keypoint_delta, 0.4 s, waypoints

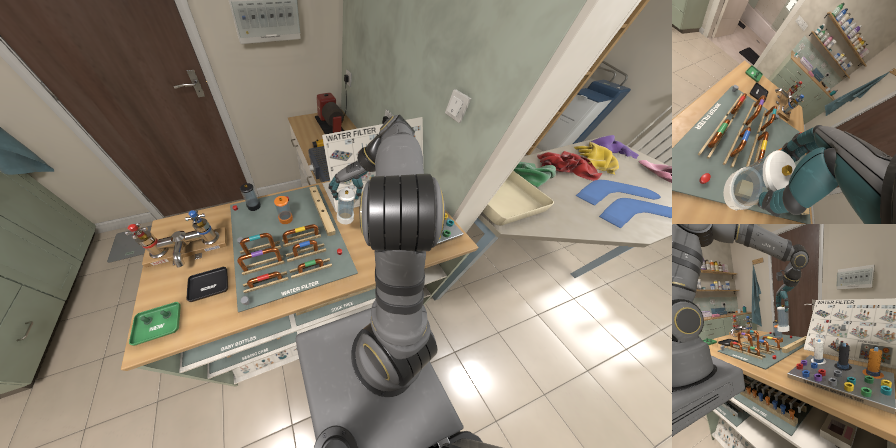R 30 454 472, -1 100 0, -100 -1 5, 43, tips 12 10 104, 18 66 105, 3 65 105. Base. Head -19 51. Camera 1543, 0 78 63, 100 0 0

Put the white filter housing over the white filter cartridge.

R652509576486500518520501480t501518497i499488498m500494499 B500500500
